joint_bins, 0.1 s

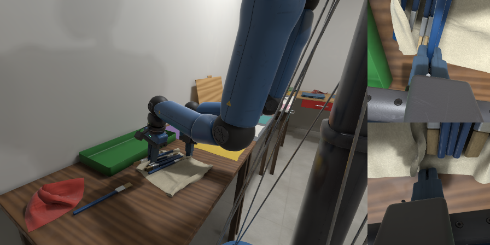R joints -20 0 86 -1 -86 -71, 412 -99 14, 1 -1 -100, 100 1 1, 2. L joints -17 1 93 -2 -86 -84, 465 106 68, 16 -1 -99, -97 20 -16, 8. Torso joints 776. Base. Camera -2 626 456, 50 -80 -32, -84 -54 4

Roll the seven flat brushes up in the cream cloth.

128 128 128 128 128 128 16 139 119 136 128 138 119 0 128 128 128 128
